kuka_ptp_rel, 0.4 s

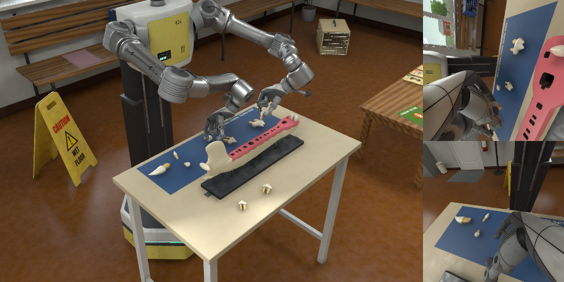R joints 81 23 -93 106 100 -98 -65, 465 -79 112, 31 -58 -75, -93 -4 -36, 28, tips 15 20 122, 17 81 124, 7 47 80, -11 44 71. L joints 51 46 -42 97 116 -100 -148, 549 130 178, 1 -70 -72, 97 -17 18, 1, tips 18 -38 122, 19 -63 124, 7 -48 67, -11 -47 60. Torso joints 805. Base. Camera 1480 -1031 1064, -60 56 -57, 69 72 -1

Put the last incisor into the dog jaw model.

R: PTP_REL {A1 2.12, A2 -5.39, A3 -14.54, A4 12.67, A5 -5.95, A6 1.62, A7 -11.34}
R: GRIP(27.2)
L: PTP_REL {A1 6.98, A2 -0.78, A3 -8.21, A4 -6.28, A5 -1.59, A6 -1.76, A7 8.60}
L: GRIP(0.3)
SET_torso({t1 1.3})
